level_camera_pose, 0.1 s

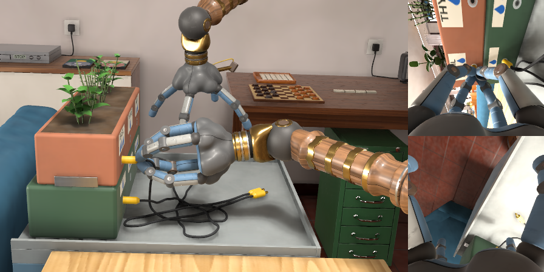R 1 409 1439, 7 98 20, -33 21 -92, 195, tips 0 -136 159, 137 0 162, 1 137 162, -139 0 162. L -106 370 1023, -98 17 -1, 11 70 71, 5, tips 0 13 177, 11 1 176, 0 -11 177, -12 -1 176. Camera 510, 1 30 96, 100 -3 0
R500602610507598520467521408195t500500500i500500500m500500500r500500500 L473592506402517499511570571005t500500500i500500500m500500500r500500500

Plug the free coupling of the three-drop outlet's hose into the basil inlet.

R500603610i501500499m500501499 L474593506402517499512570571027t500510502i512499502m500487502r488501502
